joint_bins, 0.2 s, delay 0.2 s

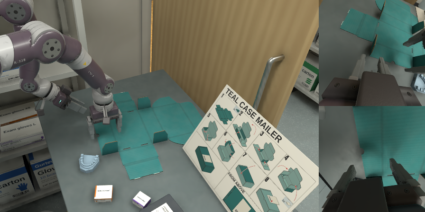R joints -21 46 35 67 1 33 -68, 473 -30 49, -3 0 -100, 100 -5 -3, 94. L joints -11 29 59 105 0 -59 13, 425 118 71, 70 -14 -69, -4 -99 16, 36. Torso joints 826. Base. Camera 266 -808 846, 38 67 -64, 89 -46 4

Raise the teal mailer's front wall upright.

129 132 127 125 128 128 137 255 129 143 119 109 127 144 113 97 128 128 128 128
